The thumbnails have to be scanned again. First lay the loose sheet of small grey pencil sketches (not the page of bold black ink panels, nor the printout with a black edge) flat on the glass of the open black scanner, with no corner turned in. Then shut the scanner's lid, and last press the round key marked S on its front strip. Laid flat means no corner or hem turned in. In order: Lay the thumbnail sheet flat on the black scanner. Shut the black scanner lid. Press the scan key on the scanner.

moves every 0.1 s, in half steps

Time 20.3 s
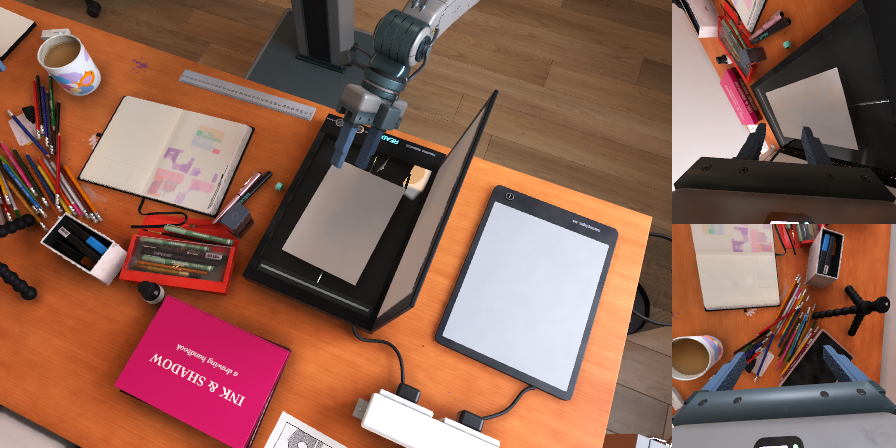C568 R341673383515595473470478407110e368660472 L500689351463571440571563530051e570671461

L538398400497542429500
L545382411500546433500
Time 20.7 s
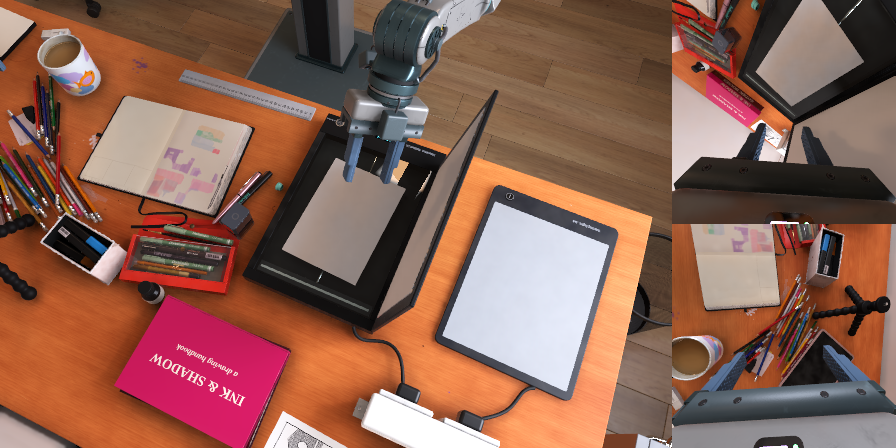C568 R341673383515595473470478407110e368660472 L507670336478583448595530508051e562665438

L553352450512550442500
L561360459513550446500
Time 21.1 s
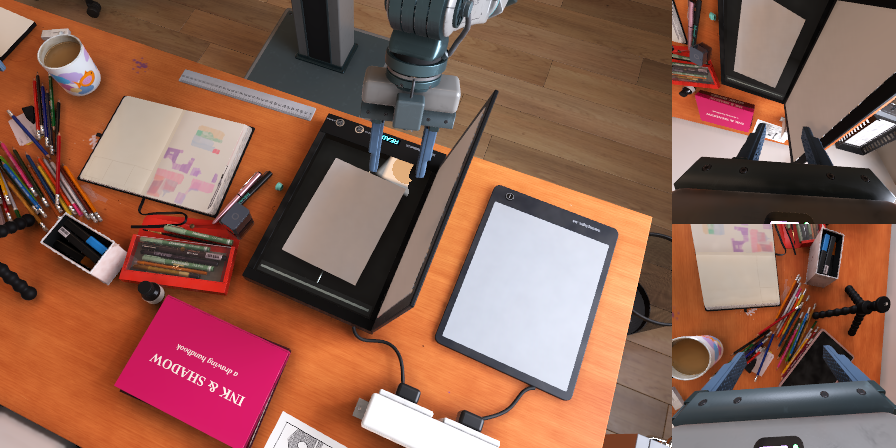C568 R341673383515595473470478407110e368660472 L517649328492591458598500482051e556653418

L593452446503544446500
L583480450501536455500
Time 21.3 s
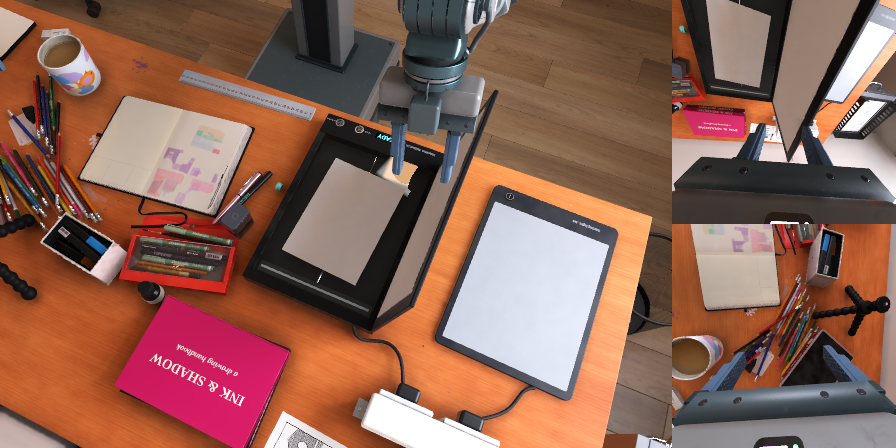C568 R341673383515595473470478407110e368660472 L525646323501591460594486470051e555649413

L567492459499526465500
L540498477497516478500
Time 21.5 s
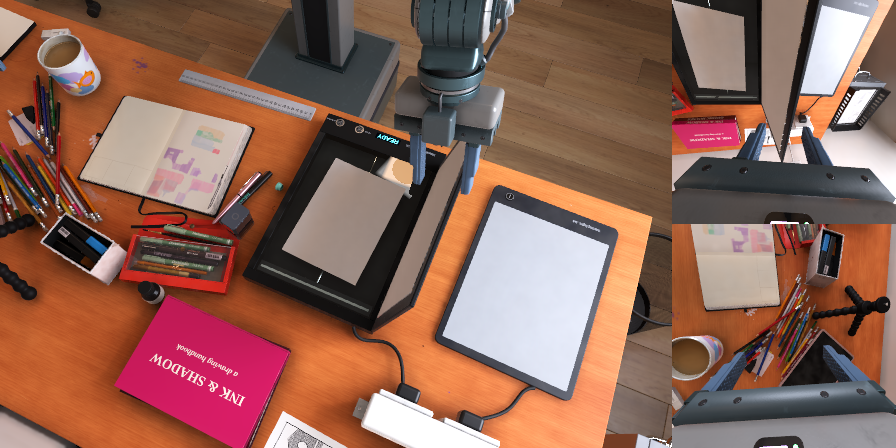C568 R341673383515595473470478407110e368660472 L530645320506591459590478463051e555647412

hold
L506496499
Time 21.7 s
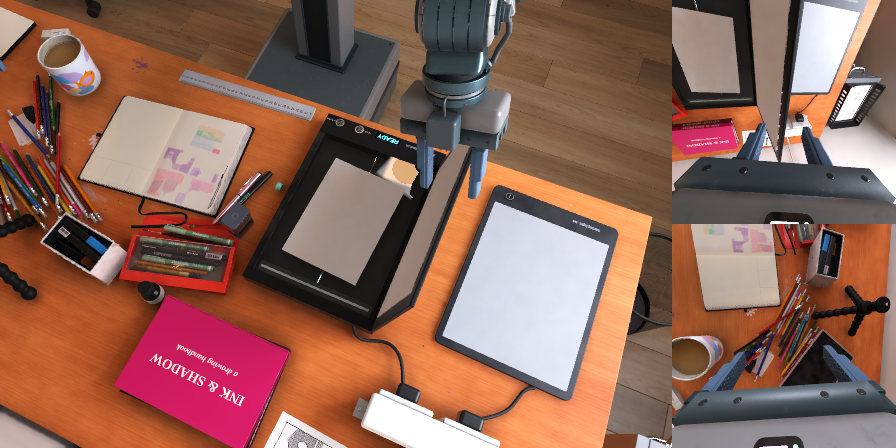C568 R341673383515595473470478407110e368660472 L532645319508591459589475461051e555647411

hold
hold
L501508496
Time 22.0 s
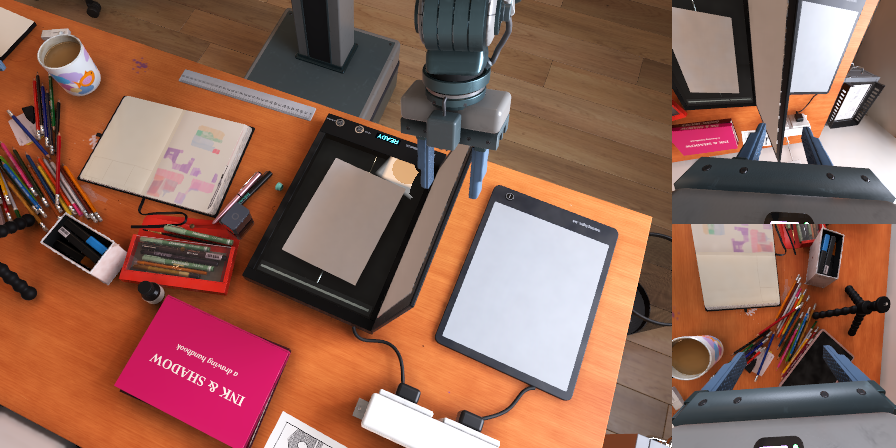C568 R341673383515595473470478407110e368660472 L532645319508591459588474461051e555647411

L502522491500498500493
L503540483
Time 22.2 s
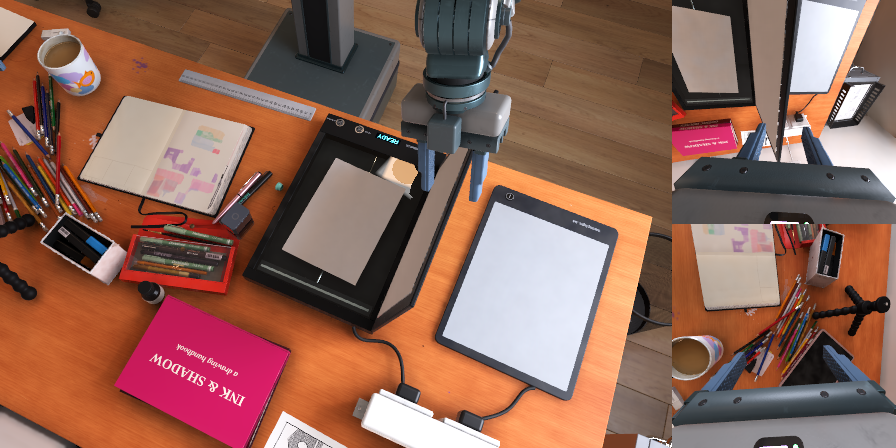C568 R341673383515595473470478407110e368660472 L532647318508591458589474461051e554647412

L500552480502498498476
L485546487501500494500
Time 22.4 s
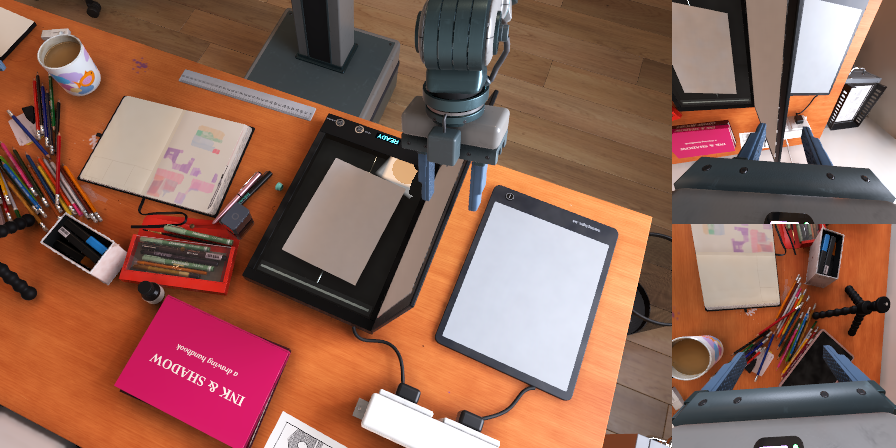C568 R341673383515595473470478407110e368660472 L533651316509591459589474462041e553648412

L467534501500500490479
L439516521499498484500
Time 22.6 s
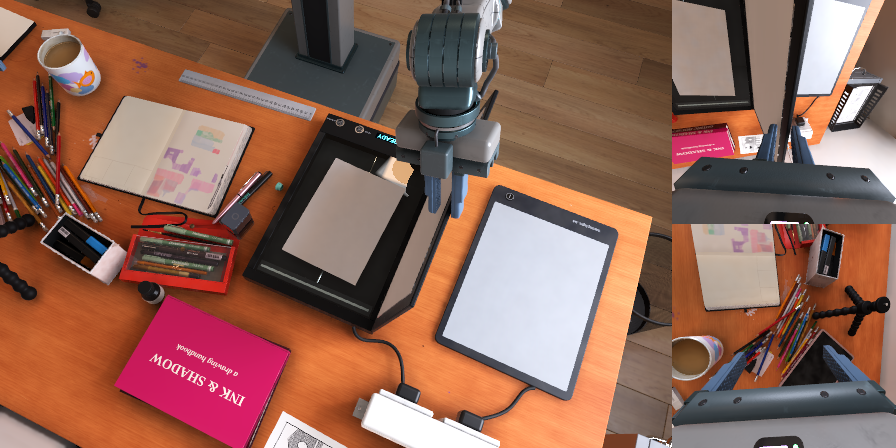C568 R341673383515595473470478407110e368660472 L531654315511591459588472462020e550650412

L414506538498498480500
L394508549499496476500
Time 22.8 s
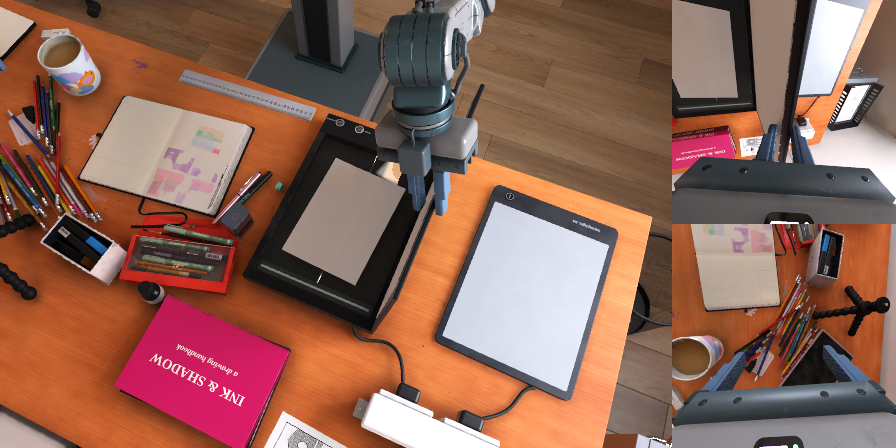C568 R341673383515595473470478407110e368660472 L525655318516590459587467463020e543654412

L382514553499496474497
L381524556498494472500
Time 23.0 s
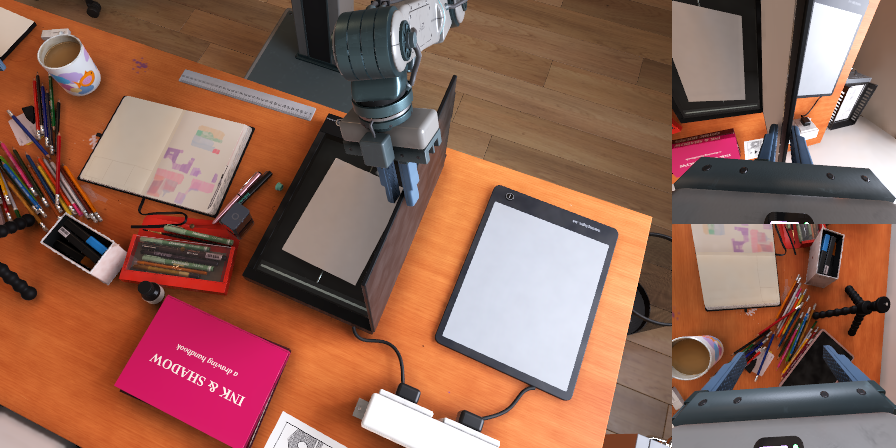C568 R341673383515595473470478407110e368660472 L518656321521589459585463463017e532659414

L381534556498494472500
L387546556498494472500
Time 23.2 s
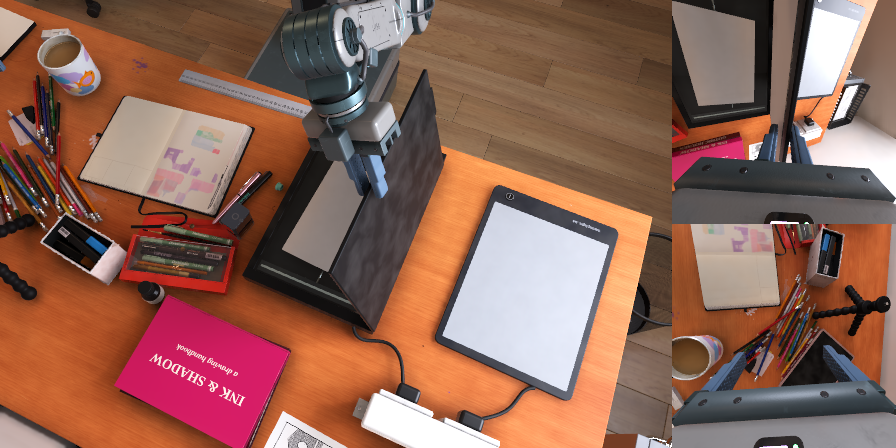C568 R341673383515595473470478407110e368660472 L506659326531586459582454465017e519664417

L391558554498494472500
L398570550498494472500
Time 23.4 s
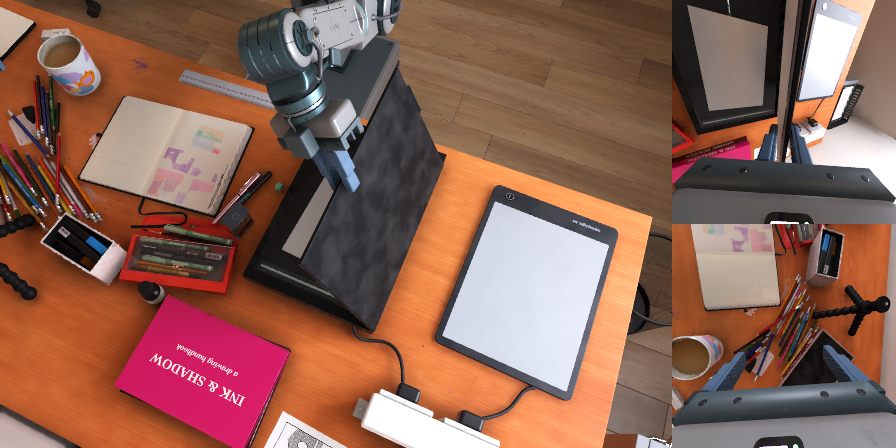C568 R341673383515595473470478407110e368660472 L497664330538583459578448467017e506667423

L405580546498494472503
L415590542500492471500
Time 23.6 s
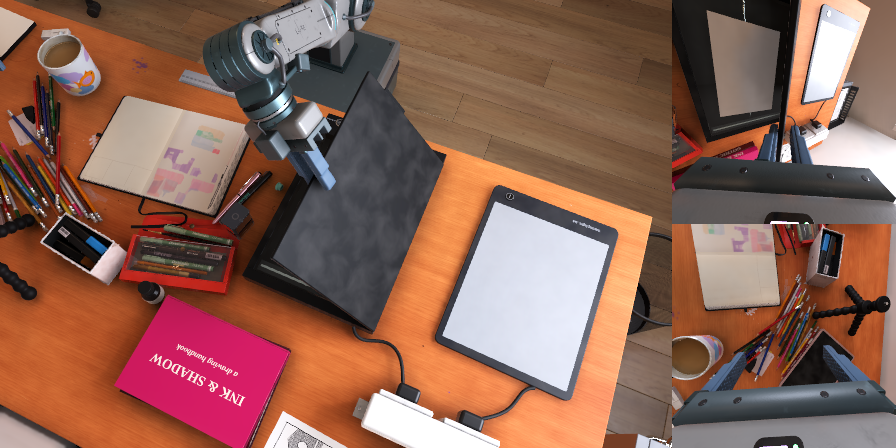C568 R341673383515595473470478407110e368660472 L489670334545579459575441468017e495670429

L423600541500492471504
L434606534503490473500
